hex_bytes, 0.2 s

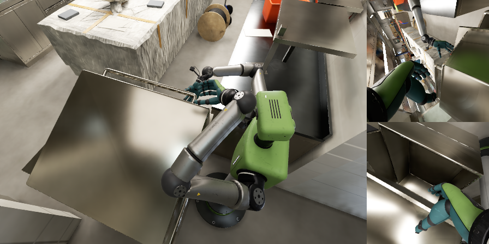R 2 802 697, -64 -16 -75, -15 99 -8, 96, tips 15 -12 123, 21 106 124, 4 106 125, -13 107 122, -28 104 102. L 68 547 478, -85 47 23, -38 -24 -90, 52, tips 15 -14 124, 21 -80 125, 4 -81 125, -12 -81 122, -28 -83 109. Camera 2007, 0 84 55, 100 0 0

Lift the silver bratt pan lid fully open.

80780A80780080080000080080080080080080080080080080080080080080080081B6E68217A6732A9875B800800800800800800800800800800800800800800800
